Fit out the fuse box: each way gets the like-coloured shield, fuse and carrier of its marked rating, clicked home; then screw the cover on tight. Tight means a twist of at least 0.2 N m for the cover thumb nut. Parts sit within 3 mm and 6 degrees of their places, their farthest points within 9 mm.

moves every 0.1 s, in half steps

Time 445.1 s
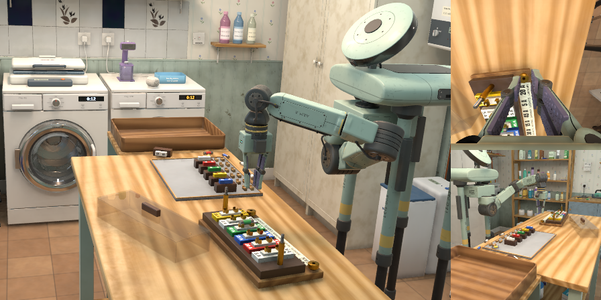C516 R531647676500600499596501529019e617607659

R505510622502510500500e467516490
R507510620502510500500
R509510622502508500500
R507510618502508500500
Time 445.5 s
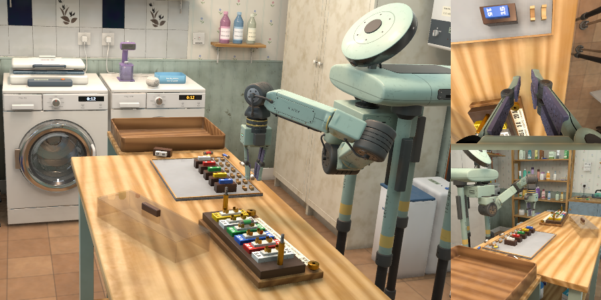C516 R532649701500600499597501523019e610607658

R507510618502508500500e440490504
R507510618502508500500e424500504
R507510622504510500500e417496510
R507510618504508500500e405502515
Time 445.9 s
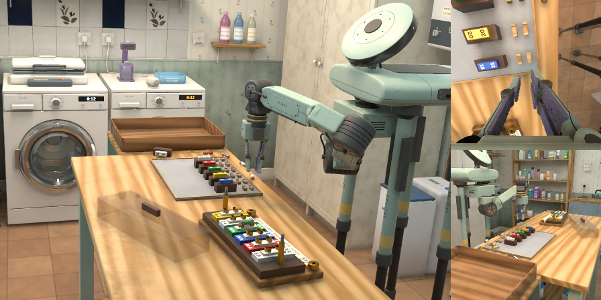C516 R534651725500600499599500516019e597605660

R507512618502508500500e387514518
R507514620502508500500e380510531
R505518620502510500500e379506543
R507522618502510500500e380508553
